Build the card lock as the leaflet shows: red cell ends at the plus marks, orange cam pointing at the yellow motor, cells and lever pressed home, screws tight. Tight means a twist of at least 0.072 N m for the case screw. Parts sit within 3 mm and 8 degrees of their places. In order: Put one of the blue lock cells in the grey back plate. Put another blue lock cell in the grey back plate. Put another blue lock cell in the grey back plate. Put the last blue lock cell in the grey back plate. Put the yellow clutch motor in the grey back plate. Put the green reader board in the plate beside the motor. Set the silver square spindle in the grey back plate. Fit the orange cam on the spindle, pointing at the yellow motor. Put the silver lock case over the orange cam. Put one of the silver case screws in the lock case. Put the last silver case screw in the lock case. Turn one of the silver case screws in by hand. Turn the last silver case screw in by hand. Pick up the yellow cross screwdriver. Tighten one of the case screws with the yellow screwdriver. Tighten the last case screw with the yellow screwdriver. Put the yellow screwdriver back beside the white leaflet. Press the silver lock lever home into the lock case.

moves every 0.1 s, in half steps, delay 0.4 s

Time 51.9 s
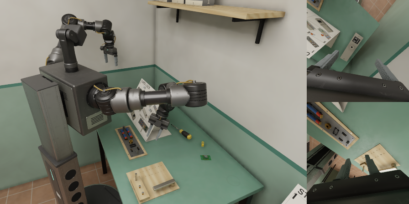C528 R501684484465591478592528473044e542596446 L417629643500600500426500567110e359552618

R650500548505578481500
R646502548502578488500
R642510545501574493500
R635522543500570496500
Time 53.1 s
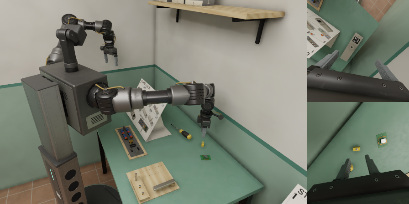C528 R576697508499600500485500401044e544605462 L417629643500600500426500567110e359552618

hold
hold
hold
hold
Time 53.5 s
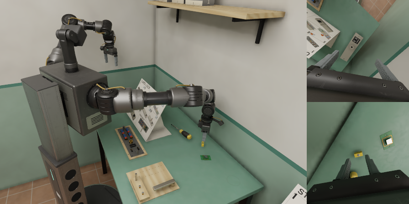C528 R578705509500600500475500403044e544609465 L417629643500600500426500567110e359552617

hold
R499506498500498500500
R498516496
R498534494500496500500
R498546496500496500500
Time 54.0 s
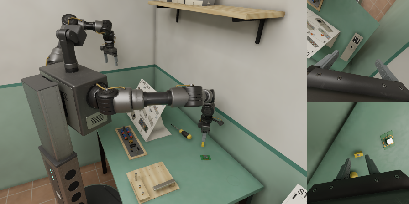C528 R578705509500600500475500403044e544609465 L417629643500600500426500567110e359552617

R497544499
R500532500
R500516500
R500508500
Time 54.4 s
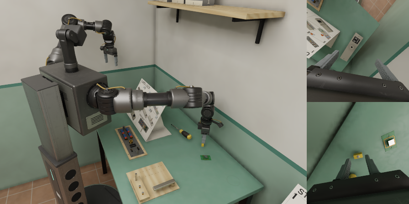C528 R578709508500600500477500403044e544611465 L416629643500600500426500567110e359552617

hold
hold
hold
R500500500500500500460
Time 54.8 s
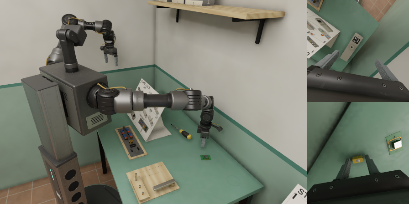C528 R578715508500600500478500402044e543615467 L417629643500600500426500567110e359552617

R500500500500500500460
R500500500500500500460
R500500500500500500471
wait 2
R500494500
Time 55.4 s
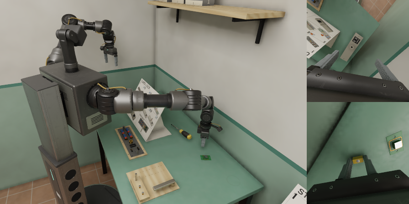C528 R578715508500600500478500402030e543615467 L417629643500600500426500567110e359552617

R500484500
R500462500
R499438498
R498424501
R498430501
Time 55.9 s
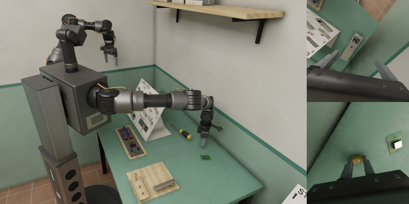C528 R578715508500600500478500402029e543615467 L417629643500600500426500567110e359552617

R500448500
R499470498
R500486500
hold
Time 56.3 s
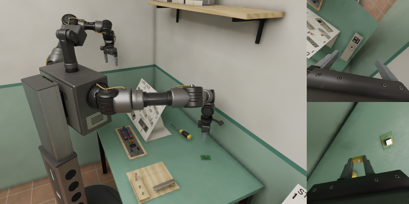C528 R578703508500600500478500402029e544609464 L417629643500600500426500567110e359552617

hold
hold
B499500499
B491500489
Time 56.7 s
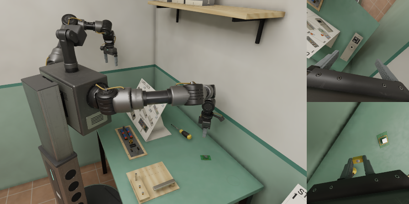C528 R578697508500600500478500402029e544605463 L417629643500600500426500567110e359552617

B477501471
R498496490 L500496494 B465502453
B460502445
B463502451
B473501463
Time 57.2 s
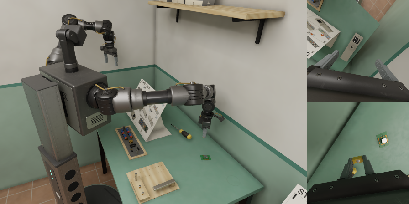C528 R577698507500600499477499403029e543605461 L417630642500600500426500567110e359552617

L501508513 B489501483
R504504520 L504512520
hold
R501502502
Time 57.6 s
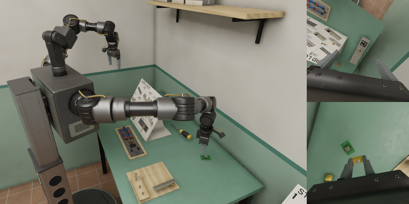C528 R567697467500600500464500407029e526605428 L427628623500600500436500577110e367552608

hold
hold
hold
hold
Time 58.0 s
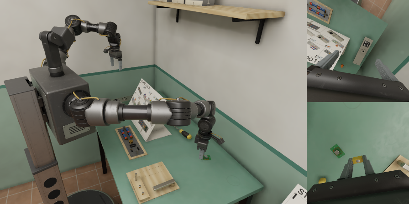C528 R565698462500600499461499408029e523605422 L430630623500600500439500579110e369552607

hold
hold
hold
R486498504500494500500 B500500500
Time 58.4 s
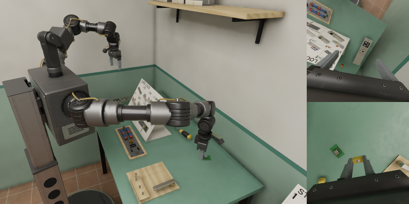C528 R564697461500600500461500408029e523605423 L429629621500600500438500579110e368552607

R471500514500484500500
R440500527500466500500
R408500540500446500500
R387498547500432500500
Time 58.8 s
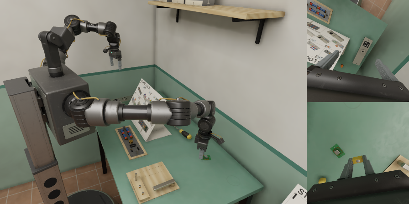C528 R564697461500600500461500408029e523605423 L429629622500600500438500579110e368552607

R378498551501422502500
R374500552501414502500e501484517
R377500553501412502500
R377500553499410503500
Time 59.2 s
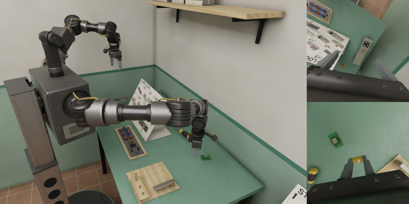C528 R554697466501600500482500402029e522604420 L429629622500600500438500579110e368552607

R377500553499408503500
R376500552501408502500
R376500552501406502500
R376500552501408502500e492492601
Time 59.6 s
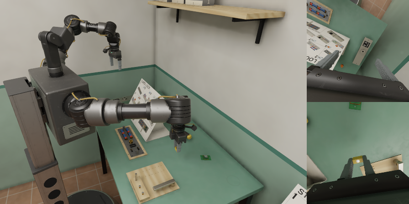C528 R530697476501600500537500407029e522601422 L429629622500600500438500579110e368552607

R377500553500410500500
R377502553500414500500
R376508552499416503500
R389520546499426503500
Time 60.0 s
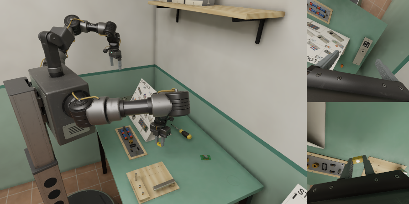C528 R506697487500600500585500447029e523600436 L429629622500600500438500579110e368552607

R404532540501436502500
R437540526503454501500
R467540514500470500500e485530541
R489530505500486500500
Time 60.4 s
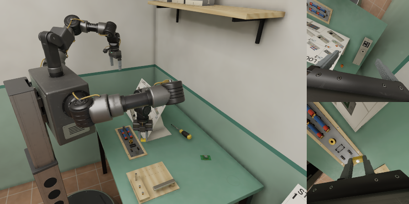C528 R481698497500600500600500504029e519600459 L429629622500600500438500579110e368552607

R498516501
R499506498
R500502500500500500500
R500500500
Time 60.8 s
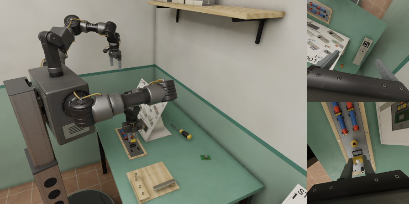C528 R467705503500600500592500539029e513607475 L429629622500600500438500579110e368552607

hold
hold
hold
R500500500
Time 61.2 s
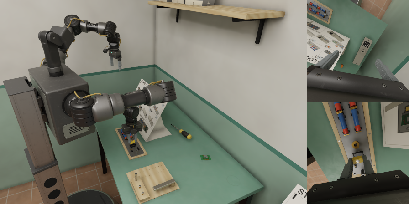C528 R467707503500600500591500541029e513608476 L429629622500600500438500579110e368552607

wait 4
R500502500496500500500
R500506500491498499500
R501510502485498500500
R499512503480500500500
R501512502478500500500
R501512502480500500500
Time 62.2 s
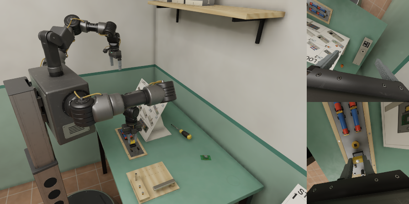C528 R467707503500600499591501541029e513609477 L429629622500600500438500579110e368552607

R500512500487500499500
R499510498
R499508498
R500506500
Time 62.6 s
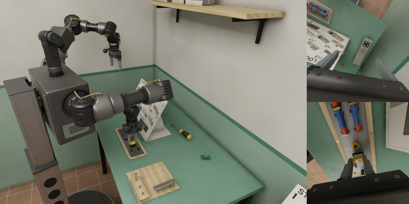C528 R467710503500599487591506541029e509610483 L429629622500600500438500579110e368552607

R501502502
R502500506
R502502506503500501500
R502502504506500500500
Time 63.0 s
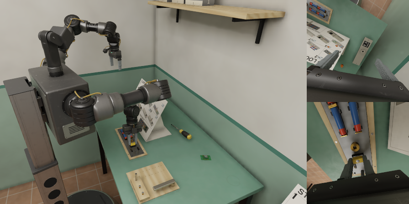C528 R467712503500598481591508540029e507611486 L429629622500600500438500579110e368552607

R501502502515500500500
R501502502522500500500
R500504500522500502500
R499506498520500500500
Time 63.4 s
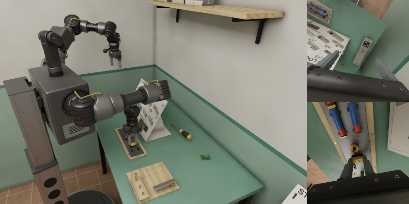C528 R467712504500598481591508540029e507612486 L429629622500600500438500579110e368552607

R499508498515500500500
R498508496
hold
hold
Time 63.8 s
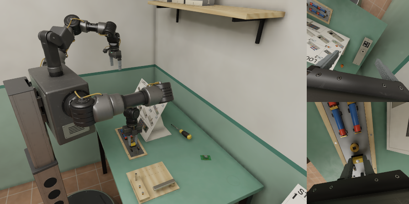C528 R467713504500600493591503541029e511613480 L429629622500600500438500579110e368552607

R499502498500500500510
R499502498500500500508
hold
hold
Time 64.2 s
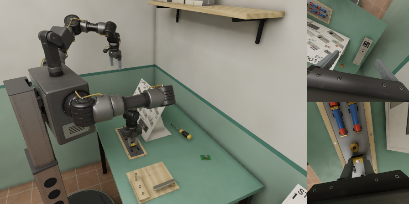C528 R467714503500600500591500541029e513614477 L429629622500600500438500579110e368552607

hold
hold
R500490500
R500478500
R500452500
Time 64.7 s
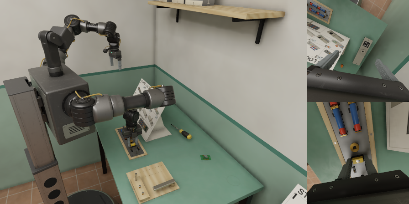C528 R467714503500600500591500541037e513615477 L429629622500600500438500579110e368552607

R500434500
R500430500
R500442500e500444494
R500462500e498458496
R500480500
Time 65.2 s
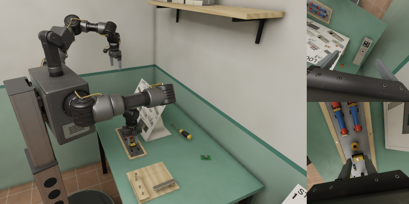C528 R467710503500600500591500541037e513611477 L429629622500600500438500579110e368552607

R500492500
hold
hold
B504500505
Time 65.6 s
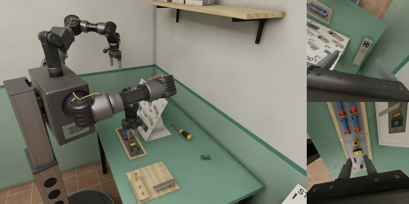C528 R467698503500600500591500541037e513600476 L429629622500600500438500579110e368552607

B514500517
B524501530
R503502507 L502506510 B526501533
B518500522
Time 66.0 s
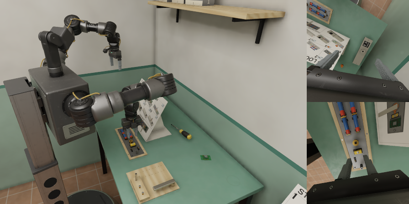C528 R467697503500600500591500541037e513599476 L429629622500600500438500579110e368552607

L500500500
hold
R496496484
hold
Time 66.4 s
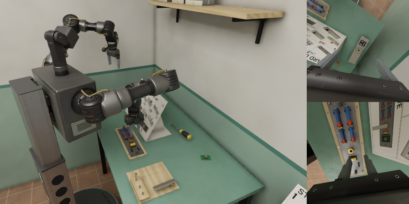C528 R471697516500600500588500548037e518599491 L424629631500600500433500574110e364552611

hold
L502508510
hold
hold
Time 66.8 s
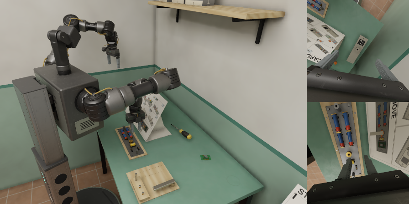C528 R472697517500600500587500549037e519599494 L423628632500600500432500573110e364552612

R498498496
hold
hold
R501500487495504504500
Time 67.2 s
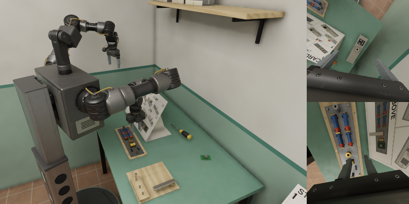C528 R472698518500600499587500549037e519599494 L423630633500600500432500573110e364552612

R504500464489512509500
R511500422484528513500
R518500388483542511495
R531500368483552507500
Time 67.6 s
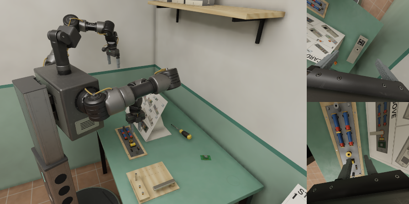C528 R472697518500600500587500549037e519599494 L423629633500600500432500573110e364552612

R544498367484560504500e546498362
R570498382488564498500
R597498410495566493500
R623500447499568487500
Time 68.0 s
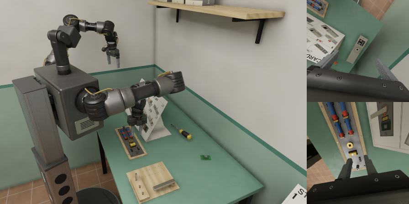C528 R474697505492599491594510533037e525600483 L423629633500600500432500573110e364552612

R638502477503572486500
R648502497506574482500
R649500505508572482500e491494426
R651498509508572482500
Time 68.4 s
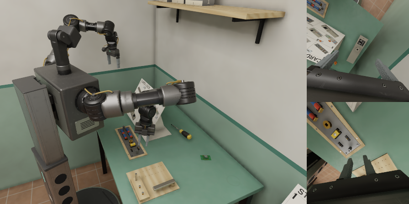C528 R487697482488599489599511490032e533600452 L423629633500600500432500573110e364552612

R650498507505572487500
R649498505502572490500
R649500505500570496500
R648500507499568498500
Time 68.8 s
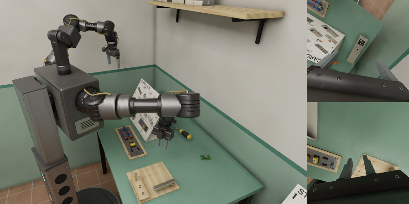C528 R515698479494600497583503445032e533600430 L423629632500600500432500573110e364552612

R646502508499564498500
R638510508500558496500
R620522506500550496500
R585532506499538498500
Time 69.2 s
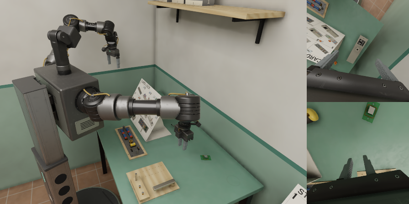C528 R544697479499600500547501412032e532601426 L423629632500600500432500573110e364552612

R549536508499524498500
R520530507
R506518504501504497500
hold
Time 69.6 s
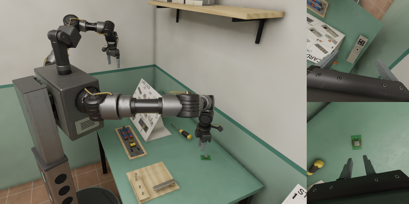C528 R570700480499600500508500400032e534605437 L423629633500600500432500573110e364552612

R499502503
hold
hold
hold
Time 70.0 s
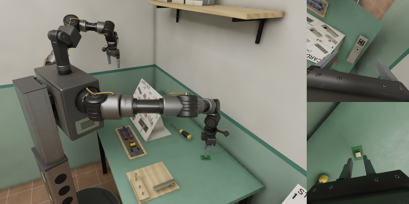C528 R577705480499600500497500400032e534610444 L423629633500600500432500573110e364552612

hold
hold
R499508498
R498518496
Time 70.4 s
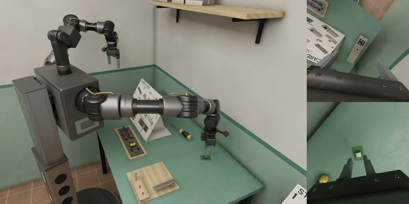C528 R577706481500600500497500400032e534610444 L423629633500600500432500573110e364552612

R498534496498498501500e501514513
R499544498
R501542502
R500530500
R500516500
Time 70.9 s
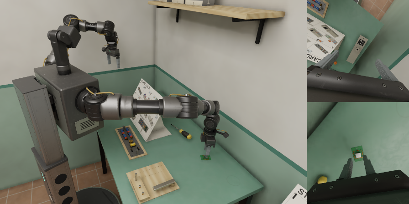C528 R577708480500600500497500400032e534611444 L423629633500600500432500573110e364552612

R498508501
hold
R500500500
hold
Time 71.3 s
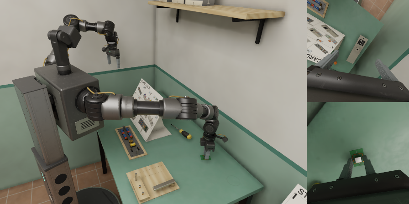C528 R577715480499600499498499400032e534615447 L423629633500600500432500573110e364552612

hold
R500500500500500500468
hold
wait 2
R500492500
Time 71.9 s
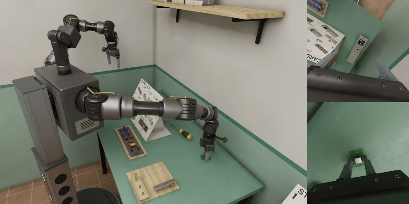C528 R577716480500600500498500400032e534616447 L423629633500600500432500573110e364552612

R500480500500498500500
R497454499500492500500
R491420499500482500500
R480392498500474500500e499438455
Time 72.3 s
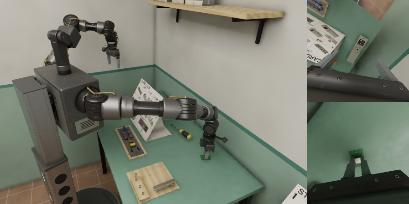C528 R577716480500600500498500400017e534616447 L423629633500600500432500573110e364552612

R464382496500468500500e494430444
R440396490500466500500e490432439
R417422489499466503500
R397454487499466503500
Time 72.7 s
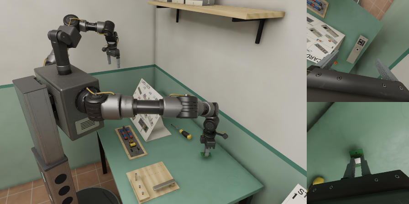C528 R576708480500600500503500400017e534610444 L423629633500600500432500573110e364552612

R384478486499466503500
R388494486499470503500
R404500488499476503500
R432502492501484502500
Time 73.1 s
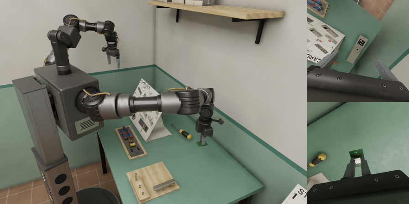C528 R566688479501600500525500403017e533597432 L423629632500600500432500573110e364552612

R459502495501492502500
R480502498501496502500
hold
R498500501
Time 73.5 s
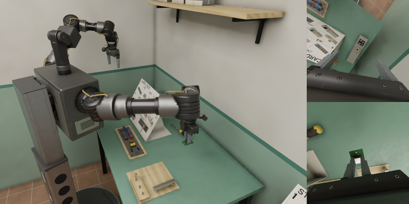C528 R545684476501600500545499411017e530596421 L423629632500600500432500573110e364552612

hold
hold
B498500496
B493500485
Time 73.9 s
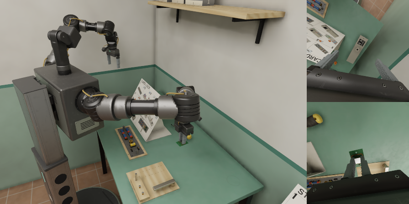C528 R539685476500600500548500413017e530596419 L423629632500600500432500573110e364552612

B486500469
R497498493 L500496494 B478501452
R498498490 L501494491 B472502438
B468502428
B466503425
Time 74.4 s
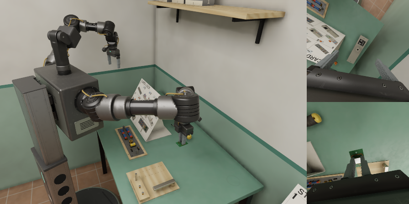C528 R538685474500600500547500412017e528596417 L425630632500600500433500574110e365552612

R498500501 B466503424
L499502503 B468503429
B471502439
B477502451
